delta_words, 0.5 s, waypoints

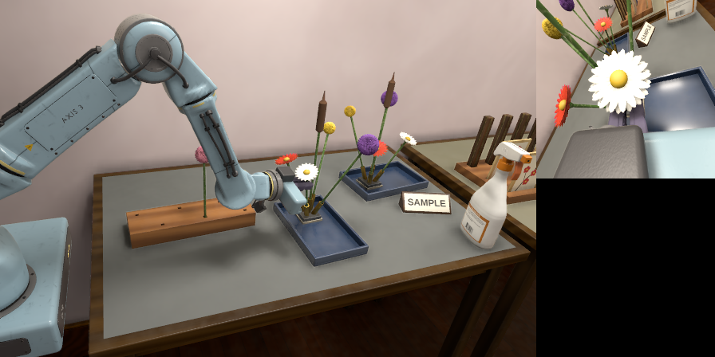R 122 484 827, 83 19 52, 48 24 -85, 5. Base. Camera 628, 3 50 87, 100 -7 0

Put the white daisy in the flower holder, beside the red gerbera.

R down 5 away 2 open 12 B500500500
